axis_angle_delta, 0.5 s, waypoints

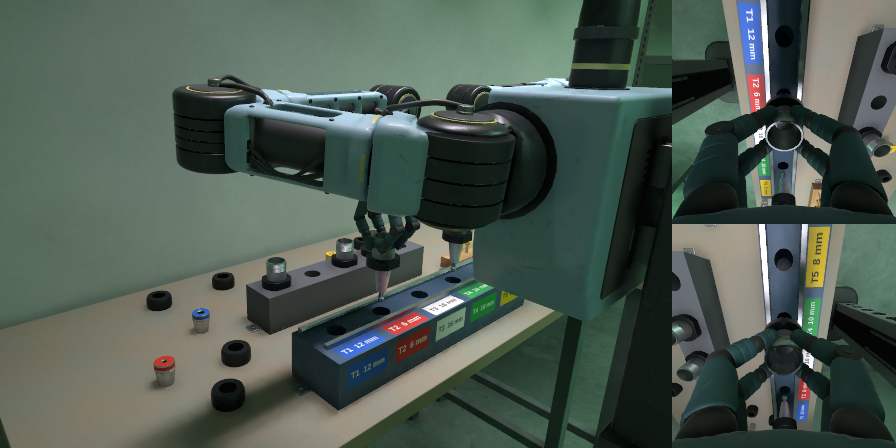R 335 -167 208, 0 0 -100, -100 -1 0, 11, tips 20 -13 128, 19 14 129, -19 14 129, -19 -15 129. L 334 44 209, 0 0 -100, 100 1 0, 11, tips 19 13 129, 19 -14 129, -19 -14 129, -19 15 130. Base. Camera -198 625 490, 71 -63 -31, -66 -75 2

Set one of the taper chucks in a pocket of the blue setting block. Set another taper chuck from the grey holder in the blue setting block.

right position: 0.0 0.1 -4.1; rotation: 0.90 0.44 0.01 0.5; gripper: 0.0; thumb: -0.2 2.3 -1.4; index: 0.2 -3.9 -2.9; middle: 0.2 -3.9 -2.8; ring: 0.2 4.0 -3.0
left position: -0.1 -0.1 -4.2; rotation: 0.20 0.93 0.32 0.2; gripper: 0.0; thumb: -0.2 -2.5 -1.4; index: 0.2 3.9 -2.9; middle: 0.2 4.0 -2.9; ring: 0.2 -4.1 -3.2
base: 0.0 0.0 0.0
